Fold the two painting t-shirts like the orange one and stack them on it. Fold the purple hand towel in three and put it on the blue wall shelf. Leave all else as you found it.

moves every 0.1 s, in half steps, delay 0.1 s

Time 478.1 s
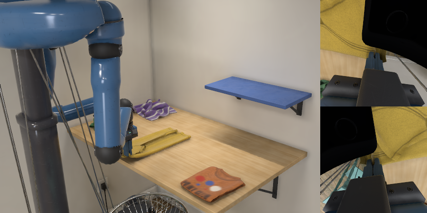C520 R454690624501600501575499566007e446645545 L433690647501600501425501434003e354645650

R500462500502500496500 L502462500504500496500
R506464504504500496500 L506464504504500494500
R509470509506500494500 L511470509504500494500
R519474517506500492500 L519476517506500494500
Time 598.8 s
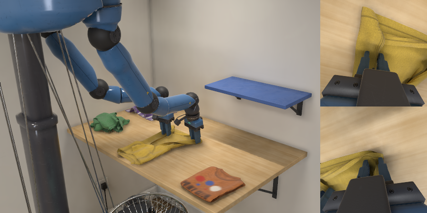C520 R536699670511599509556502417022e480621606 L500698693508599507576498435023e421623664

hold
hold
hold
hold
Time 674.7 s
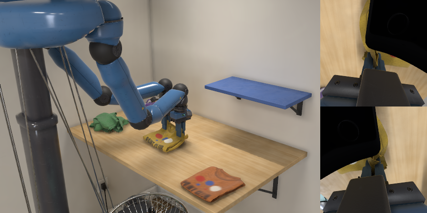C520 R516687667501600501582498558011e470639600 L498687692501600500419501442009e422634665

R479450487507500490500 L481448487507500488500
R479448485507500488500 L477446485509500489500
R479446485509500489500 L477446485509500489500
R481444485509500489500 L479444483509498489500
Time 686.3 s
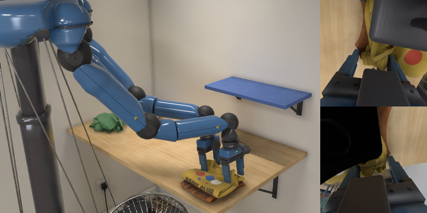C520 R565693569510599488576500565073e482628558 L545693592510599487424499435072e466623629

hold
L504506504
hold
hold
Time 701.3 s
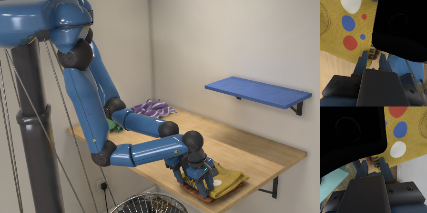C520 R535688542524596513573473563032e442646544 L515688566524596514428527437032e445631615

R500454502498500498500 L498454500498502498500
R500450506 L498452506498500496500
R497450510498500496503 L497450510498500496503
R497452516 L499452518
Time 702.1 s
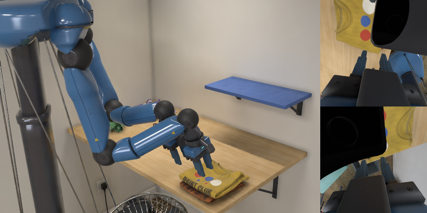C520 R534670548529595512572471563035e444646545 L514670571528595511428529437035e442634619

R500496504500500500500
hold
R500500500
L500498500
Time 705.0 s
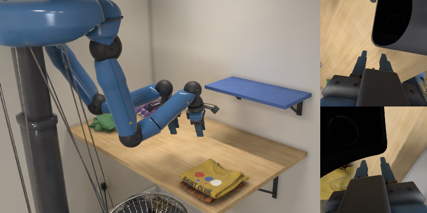C520 R538666627518595525528471591035e464642577 L509666636519595525472530409035e423631639

R500450500e502456502 L498450500e502456500
R500448500e504458502 L500448500e502456500
R500454500e502460500 L500454500e502458500
R500460500e500460500 L500458500e500460500
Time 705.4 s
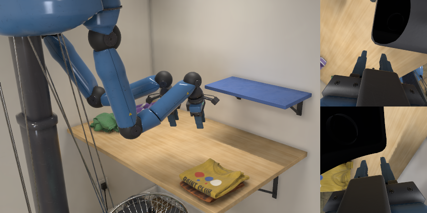C520 R538657627518595525528471591035e464635577 L509657636519595525472529409035e423623639

R500460500e500460500 L500460500e500460500
R500458500e500460500 L500458500e500460500
R498458500e500460500 L500458500e500460500
R498462500e498460500 L500462500e500460500
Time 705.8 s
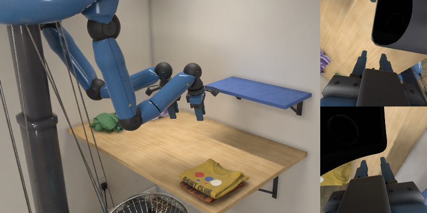C520 R538646627518595525528471591035e464624577 L509646636519595525472530409035e423612639

R500462500e498460500 L500462500e500460500
R500458500e500460500 L500460500e500460500
R500460500e500460500 L500460500e500460500
R500460500e500460500 L498458500e500460500
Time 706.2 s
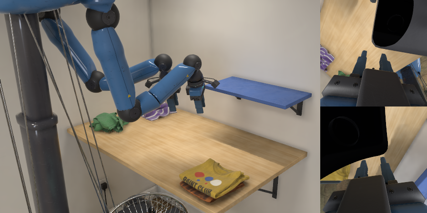C520 R538639627518595525528471591035e464617577 L509639636519595525472530409035e423606639

R500460500e500460500 L498460500e500460500
R500460500e500460500 L500462500e500460500
R500468500e496460498 L500468500e498462500
R500478500e494466498 L500478500e498468500
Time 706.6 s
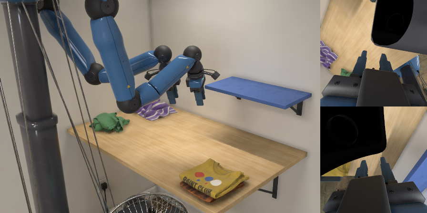C520 R538629627518595525528471591035e464606577 L509629636519595525472530409035e423595639

L500490500
hold
hold
R500496500 L500498500
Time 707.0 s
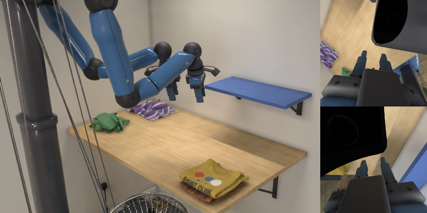C520 R538628627518595525528471592035e464604577 L509627636519595525472529409035e423593639

hold
hold
R498500498500504500500 L492502508500502500500
R496500498502508500500 L483504515500504502500
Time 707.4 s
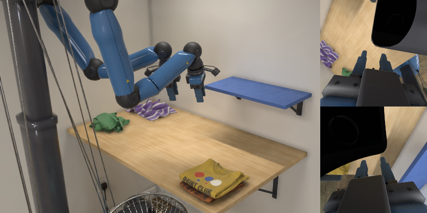C520 R538627627518595525528471591035e464604577 L509627636519595525472529409035e423593639

R494500500502510502500 L479506523500506502500
R494500500502510502500 L476508527500508502500
R496500498502512502500 L472512530500510502500
R494502498504514502503 L470512532498510502500
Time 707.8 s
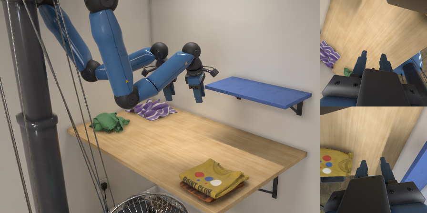C520 R537628627519595525535470589035e462604576 L504629642519595524467529410035e417596642

R494502498504514502500 L466514536498510502500
R494502496504516502500 L464516538500510502500
R492502496504518502500 L462518540500512502500
R492502496504518502500 L459518544500512504500
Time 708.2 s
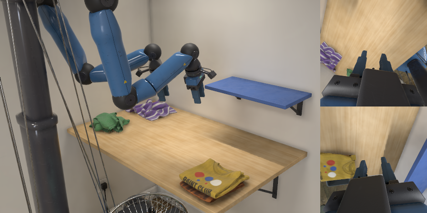C520 R536628626520595525546468583038e460605575 L497633650519596521459528413035e408600646

R492502498504518502500 L457520547500512504500
R490504497504520504500 L457520547500514504500
R490506495504520504500 L455522549500514502500
R490504495504520502503 L455522551500514502500
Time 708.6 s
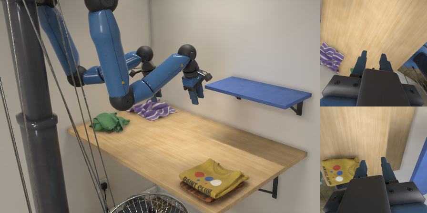C520 R534629625522594525559467574038e458605574 L487637660519596519450526418035e398603649

R490504495504522502500 L453524551500514504500
R490504495506524502504 L451526553500516504500
R488506495508526504500 L449528555500518506500
R488506495510530507506 L448528557500518506500
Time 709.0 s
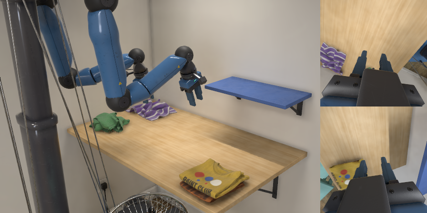C520 R532630624524594525569466563038e455606572 L478642670518597516441524423035e390605651

R488506495511534509500 L448528557500518508500
R488508493511534509500 L446530559502520508500
R488508493512534507500 L446532561502520508500
R486508493512534507503 L446532561500518508500
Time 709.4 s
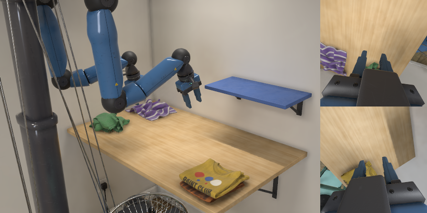C520 R530632623525593527586466538044e450606569 L465650685515598513427520434035e381606651

R486508493511532509500 L448530559500518508500
R488508495511532509500 L448532557502520508500
R490508495512532507500 L451532555502520506500
R488506495512532507504 L457530553502518506500
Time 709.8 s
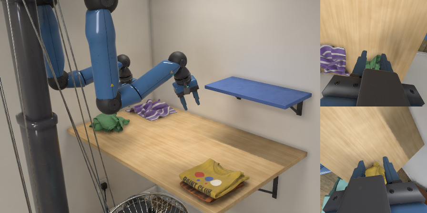C520 R527634622526592528594470512047e446606567 L453657698511599511417515446035e378606650

R488506495512532507500 L459530548500516508500
R490506497510530507500 L461528544500516506500
R492508500509530509500 L465526542500514506500
R492506500511530511504 L470526538500510506500
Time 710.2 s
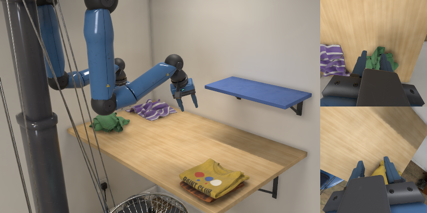C520 R525635621528591529596475487051e442606565 L444664708508599508411511456035e379606651

R492506500513528511500 L474526534498508504500
R492504500511528509500 L474524530498508502500
R492504500509526509500 L476522529498508502500
R494504502509524509504 L478520525500506504500
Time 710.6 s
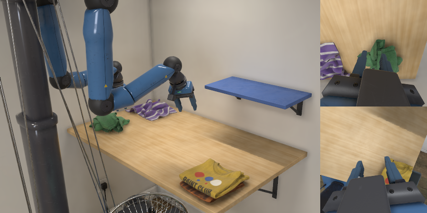C520 R523637621528591531593483466055e440605564 L439669715506600506408508462035e380606653

R494504502510522507500 L483518523500506504500
R496502502508520506500 L485516519498506502500
R496502500508516506500 L487514517498504502500
R496502500506514504500 L489512513500504502500
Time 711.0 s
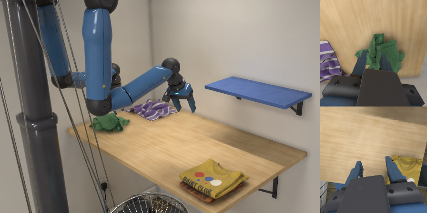C520 R522637621528590533585492449059e439605563 L434673720504600504406505467035e382605656

L493506510
R500500500502502500500 L496502502
R500500500
hold
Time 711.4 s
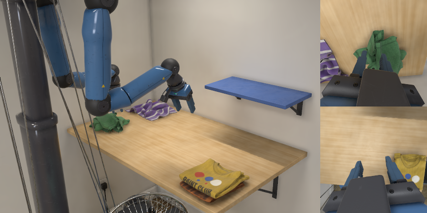C520 R521638621528590534583495444059e438605562 L433675722503600504405505468035e383605656

L500500500500500500497
L500508500
L500518498
L502526496
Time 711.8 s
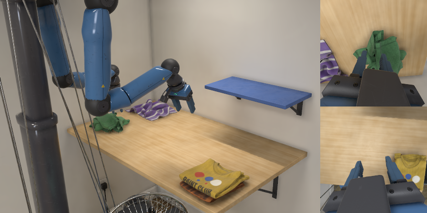C520 R521638621528590534583495444059e438605562 L433676722503600504405505468035e383605657

L502530498500500500495
L500532500
L500532500
L502528502
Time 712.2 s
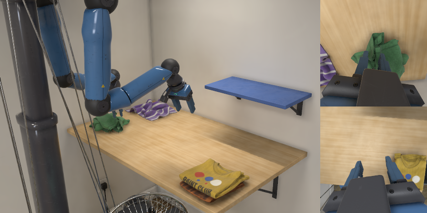C520 R521638621528590534583495444059e438605562 L433682721503600504405504468028e383605657

L502522502
L502512500
hold
hold
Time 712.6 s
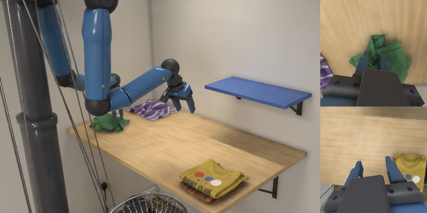C520 R521638621528590534583495444059e438605562 L434687722503600504405505468028e385605659

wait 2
L500500500500500500493
L500500502500500500486
L502500502
L502500500500500500488
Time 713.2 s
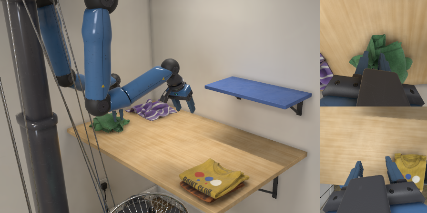C520 R521638621528590534583495444059e438605562 L434687722503600504405505468015e385605659

L502498500
L502498500500500500495
hold
L502500500
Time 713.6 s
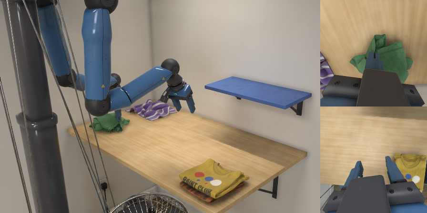C520 R521638621528590534583495444059e438605562 L434687722503600504405505468002e385605659

hold
hold
hold
L502486500
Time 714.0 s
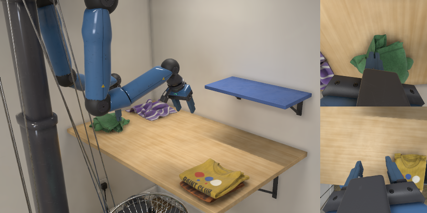C520 R521638621528590534583495444059e438605562 L434687722503600504405505468002e385605659

L506470498500498498500
L508460496500496496500
L510456497502496496500
L512450495
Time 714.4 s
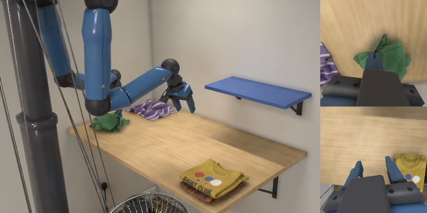C520 R521638621528590534583495444059e438605562 L436679722505600505406507466002e383605657

L514448495502496496500
L519444491502494496500
L523442489502494496500
L525438485502494494500
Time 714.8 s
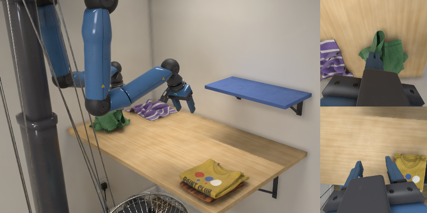C520 R521638621528590534583495444059e438605562 L440667720508599508408510463002e382606655

L529436482502492494500
L531432480502492494500
L533430478502492492500
L536430476505494490500
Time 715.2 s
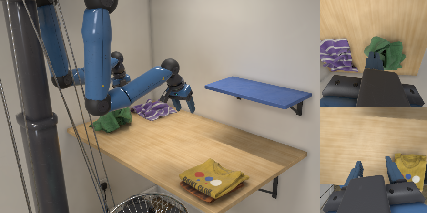C520 R521638621528590534583495444059e438605562 L447652715512599511411516458002e382606654

L538428476505494488500
L538426476505496486500
L538424476505498484500
L540424474507498482500
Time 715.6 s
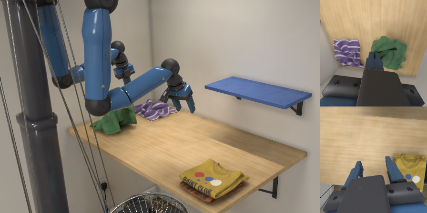C520 R521638621528590534583495444059e438605562 L455636710522596516414526456002e383606654

L540422474507498482500
L540422474507498482500
L541422476507500480500
L541422478507502478500
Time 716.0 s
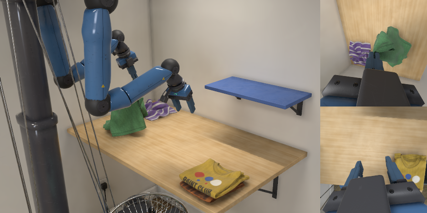C520 R521638621528590534583495444059e438605562 L464618704534591522419541457002e386605655

L541422480507502476500
L541420482510504475500
L541422482510504475500
L541424484510504475500
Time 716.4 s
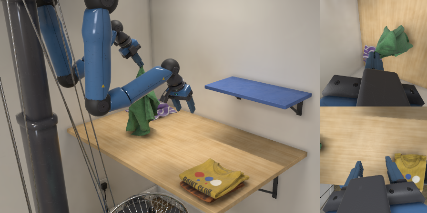C520 R521638621528590534583495444059e438605562 L472603701549583526426555462002e389605656

L539424486509504477500
L535428486509504477500
L533430488509504477500
L531434490509506479500
